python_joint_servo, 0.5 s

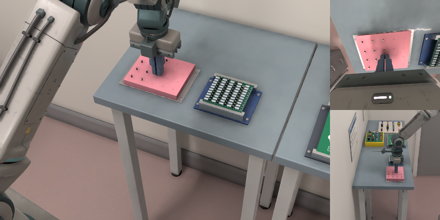R joints 13 44 25 94 -24 47 14, 611 39 835, 0 0 -100, 15 -99 0, 3. Torso joints 474. Camera -48 -481 1651, 52 40 -76, 56 -83 -5
arm.servo_j([0.230, 0.775, 0.435, 1.639, -0.419, 0.824, 0.238])
arm.gripper.move(0.003)
torso.move(0.474)

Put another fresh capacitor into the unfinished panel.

arm.servo_j([0.260, 0.730, 0.454, 1.614, -0.391, 0.891, 0.195])
arm.gripper.move(0.000)
